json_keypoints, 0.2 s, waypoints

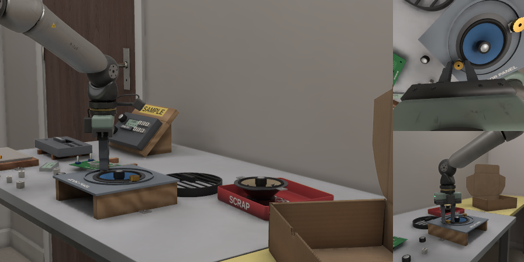R 435 97 78, 0 0 -100, -53 -85 0, 31. Camera -320 -1270 408, 60 79 -16, 80 -60 0
{"arm": {"points": [435.1, 96.7, 197.9, 448.2, 118.1, 77.8, 421.1, 75.1, 77.9]}}

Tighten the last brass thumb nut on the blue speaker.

{"arm": {"points": [435.1, 96.5, 198.3, 440.2, 104.8, 78.3, 429.4, 88.0, 78.4]}}
